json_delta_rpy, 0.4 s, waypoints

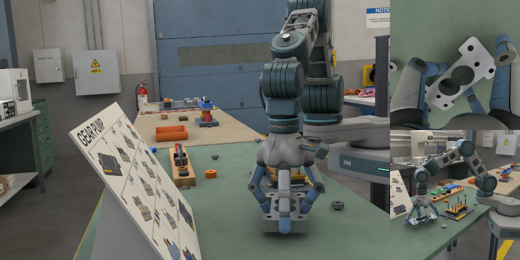R 576 103 882, -1 -1 -100, 65 -76 0, 50, tips 0 -33 156, 106 0 152, 0 36 157, -106 0 152. Base. Camera 1162 625 1177, -57 -81 -16, -81 58 -6

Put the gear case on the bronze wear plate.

{"arm": {"position": {"x": -14.6, "y": -13.7, "z": 83.9}, "rotation": {"roll": 0.1, "pitch": -0.1, "yaw": 1.5}, "grip": 0.22, "thumb": {"thumb_x": 0.0, "thumb_y": 40.8, "thumb_z": -25.4}, "index": {"index_x": -7.0, "index_y": 0.0, "index_z": 3.5}, "middle": {"middle_x": 0.0, "middle_y": -58.1, "middle_z": -47.0}, "ring": {"ring_x": 7.0, "ring_y": 0.0, "ring_z": 3.5}}}
